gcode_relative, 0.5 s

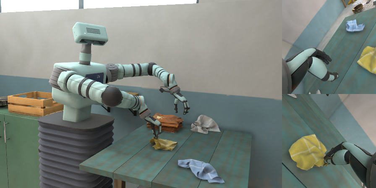R 470 33 871, 2 0 -100, 100 6 2, 0, tips 14 40 104, 18 47 105, 3 42 105. L 558 212 978, 0 -1 -100, -96 28 -1, 40, tips 13 -13 104, 18 -65 105, 3 -65 105. Base. Camera 931 -1255 1324, -39 91 -16, 92 40 3

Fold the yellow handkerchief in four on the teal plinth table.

T1 G91 G1 X13.4 Y-2.9 Z68.4 A-0.2 B0.8 C6.3 S0.0
T2 G91 G1 X0.0 Y0.0 Z0.0 A0.0 B0.0 C0.0 S39.8
